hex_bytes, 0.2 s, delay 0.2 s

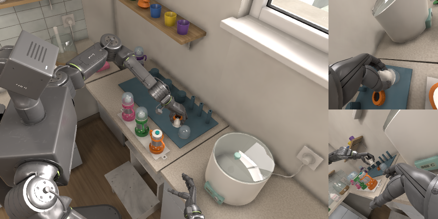R 101 937 494, -73 13 67, 67 0 74, 76, tips 13 -5 105, 18 83 105, 3 84 105, -10 84 102, -24 84 88. L 109 902 794, 1 100 0, -100 1 3, 25, tips 13 -20 104, 20 -57 105, 5 -58 105, -8 -34 50, -18 -33 45. Base. Camera 1028, 4 72 69, 100 -5 0

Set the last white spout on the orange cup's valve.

8008008008008008000E080080080080080080080080080080080080080080080091C95578D800800800DEA800800800800800800800800800800800800800800800800800800
